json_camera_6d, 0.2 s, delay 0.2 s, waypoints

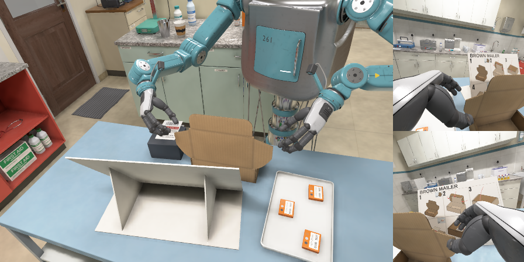R -81 -18 813, 76 64 5, -45 59 -67, 34, tips 15 22 124, 21 71 126, 4 71 125. L 239 14 716, -64 49 59, 22 -62 75, 59, tips 15 -10 124, 21 -84 126, 4 -84 126. Base. Camera 676, -11 -78 -62
{"right": {"position": [-0.081, -0.018, 0.813], "rotation": [0.461, -0.484, -0.744, -0.454, 0.592, -0.666], "gripper": 0.034, "thumb": [0.015, 0.022, 0.124], "index": [0.021, 0.071, 0.126], "middle": [0.004, 0.071, 0.125]}, "left": {"position": [0.239, 0.014, 0.716], "rotation": [-0.735, -0.611, -0.295, 0.216, -0.624, 0.751], "gripper": 0.059, "thumb": [0.015, -0.010, 0.124], "index": [0.021, -0.084, 0.126], "middle": [0.004, -0.084, 0.126]}, "base": [0.000, 0.000, 0.000]}

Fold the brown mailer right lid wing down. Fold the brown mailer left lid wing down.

{"right": {"position": [-0.082, -0.017, 0.813], "rotation": [0.461, -0.482, -0.745, -0.456, 0.592, -0.665], "gripper": 0.034, "thumb": [0.015, 0.022, 0.124], "index": [0.021, 0.072, 0.125], "middle": [0.004, 0.071, 0.124]}, "left": {"position": [0.222, 0.021, 0.709], "rotation": [-0.687, -0.639, -0.345, 0.207, -0.628, 0.750], "gripper": 0.059, "thumb": [0.015, -0.010, 0.124], "index": [0.021, -0.085, 0.126], "middle": [0.004, -0.084, 0.126]}, "base": [0.000, 0.000, 0.000]}
